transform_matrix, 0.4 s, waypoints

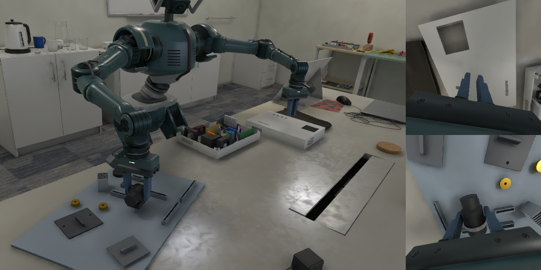R 488 -551 59, 2 0 -100, -94 -35 -2, 47. L 509 332 104, 1 1 -100, -44 -90 -1, 16. Base. Camera 1093 -1048 578, -57 72 -40, 76 64 7
right matrix: 0.349 -0.937 0.021 0.488 -0.937 -0.349 0.000 -0.551 0.007 -0.020 -1.000 0.059; gripper: 0.047
left matrix: 0.899 -0.439 0.007 0.509 -0.439 -0.899 0.006 0.332 0.004 -0.009 -1.000 0.104; gripper: 0.016
base: 0.000 0.000 0.000

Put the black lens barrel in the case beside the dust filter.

right matrix: 0.546 -0.837 0.016 0.536 -0.837 -0.546 0.013 -0.418 -0.002 -0.021 -1.000 0.088; gripper: 0.043
left matrix: 0.899 -0.439 0.008 0.509 -0.439 -0.899 0.006 0.332 0.005 -0.008 -1.000 0.104
